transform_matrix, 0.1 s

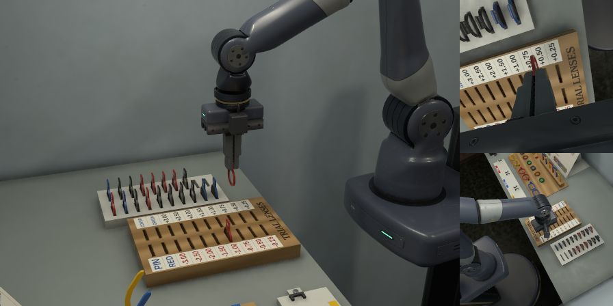R 453 -69 129, 0 -1 -100, -100 10 0, 2. Camera 872 857 609, -37 -83 -41, -91 41 0
matrix: -0.098 -0.995 0.003 0.453 -0.995 0.098 -0.010 -0.069 0.009 -0.004 -1.000 0.129; gripper: 0.002

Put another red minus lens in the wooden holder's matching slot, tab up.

matrix: -0.098 -0.995 0.004 0.444 -0.995 0.098 -0.004 -0.019 0.003 -0.004 -1.000 0.129; gripper: 0.000
